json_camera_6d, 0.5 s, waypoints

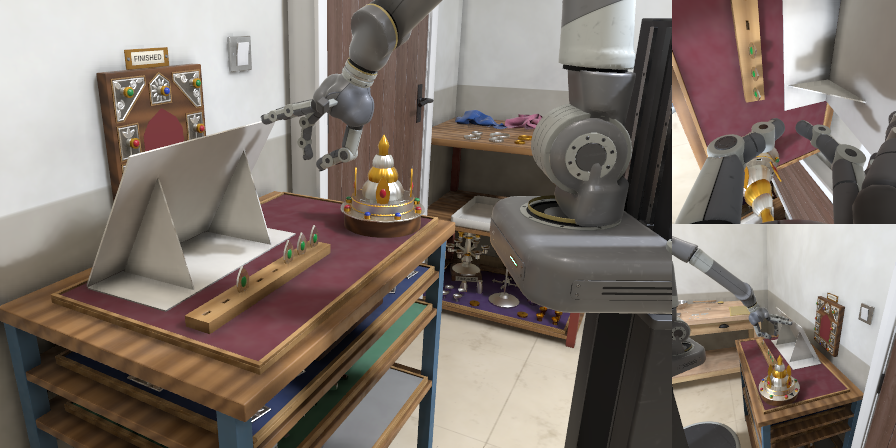R -32 -132 1155, -39 74 54, -75 -60 29, 14, tips 0 -11 175, 30 126 155, 0 26 179, -30 127 155. Base. Camera 486, 0 -94 -34
{"arm": {"position": [-0.032, -0.132, 1.155], "rotation": [-0.538, 0.291, -0.791, -0.746, -0.601, 0.286], "gripper": 0.014, "thumb": [0.000, -0.011, 0.175], "index": [0.030, 0.126, 0.155], "middle": [0.000, 0.026, 0.179], "ring": [-0.030, 0.127, 0.155]}, "base": [0.000, 0.000, 0.000]}

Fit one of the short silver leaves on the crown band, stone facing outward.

{"arm": {"position": [-0.033, 0.012, 1.202], "rotation": [-0.488, 0.295, -0.822, -0.771, -0.587, 0.247], "gripper": 0.014, "thumb": [0.000, -0.011, 0.175], "index": [0.030, 0.126, 0.155], "middle": [0.000, 0.026, 0.179], "ring": [-0.030, 0.127, 0.155]}, "base": [0.000, 0.000, 0.000]}
